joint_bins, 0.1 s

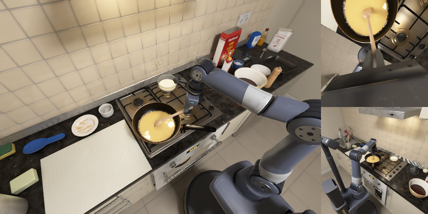R joints -21 17 68 4 89 150, 465 172 245, 8 11 -99, 78 -62 -1, 12. Torso joints 467. Base. Camera 137 483 792, 56 -29 -78, -47 -88 -1

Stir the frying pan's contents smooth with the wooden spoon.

133 131 124 129 129 123 0 128 128 128 128
